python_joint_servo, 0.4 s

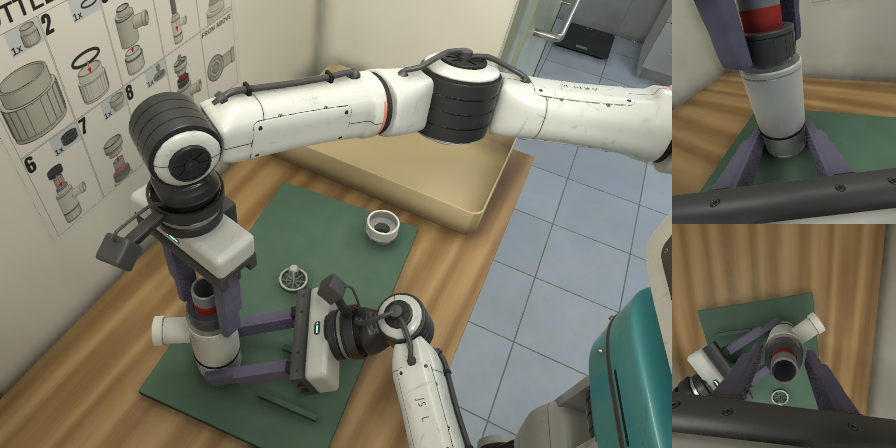R joints 90 1 -77 43 80 -98 161, 596 -44 151, 0 0 -100, 87 -49 0, 63. L joints 39 -4 -71 77 -29 -82 -99, 593 -45 31, 90 13 -42, 15 -99 0, 57. Torso joints 393. Base. Camera 423 278 711, 7 -65 -75, -98 -18 7
right.servo_j([1.563, 0.016, -1.349, 0.754, 1.401, -1.716, 2.805])
right.gripper.move(0.063)
left.servo_j([0.681, -0.074, -1.245, 1.351, -0.498, -1.428, -1.730])
left.gripper.move(0.057)
torso.move(0.393)
base.move(0.000, 0.000, 0.000)

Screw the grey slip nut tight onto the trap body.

right.servo_j([1.560, 0.016, -1.341, 0.756, 1.393, -1.718, 2.242])
left.servo_j([0.681, -0.074, -1.244, 1.352, -0.497, -1.428, -1.730])
left.gripper.move(0.047)
